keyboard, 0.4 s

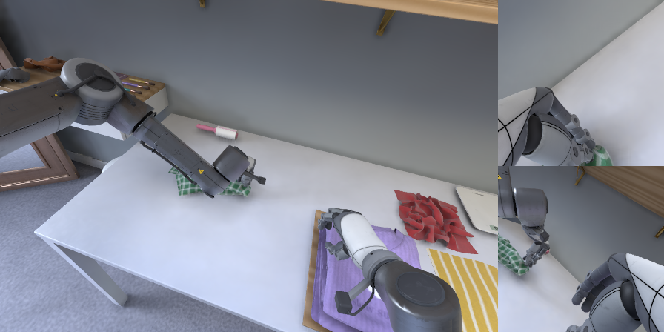R 220 461 266, -4 91 42, -9 -42 90, 26, tips 15 29 134, 25 72 135, 7 72 135, -11 73 131. L 36 599 547, 1 100 7, -29 7 -95, 0, tips 17 -44 135, 26 -55 136, 8 -55 137, -11 -52 131. Base. Camera 673, 5 69 72, 100 -8 0

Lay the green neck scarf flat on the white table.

R> x1 L> d36 f37 s5 k3 e6 j1
